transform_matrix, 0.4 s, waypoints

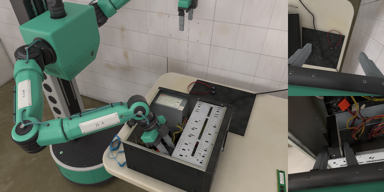R 757 -308 157, 54 1 -84, -1 100 0, 34. L 612 245 386, 0 0 -100, 0 100 0, 110. Camera 975 -825 915, -38 65 -66, 89 46 -7
right matrix: -0.843 -0.010 0.537 0.757 -0.008 1.000 0.006 -0.308 -0.537 0.001 -0.843 0.157; gripper: 0.034
left matrix: -1.000 -0.001 -0.003 0.612 -0.001 1.000 0.000 0.245 0.003 0.000 -1.000 0.386; gripper: 0.110

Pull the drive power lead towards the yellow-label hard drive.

right matrix: -0.832 0.184 0.523 0.722 0.155 0.983 -0.098 -0.306 -0.532 -0.001 -0.847 0.206
left matrix: -1.000 -0.001 -0.001 0.611 -0.001 1.000 0.000 0.245 0.001 0.000 -1.000 0.386
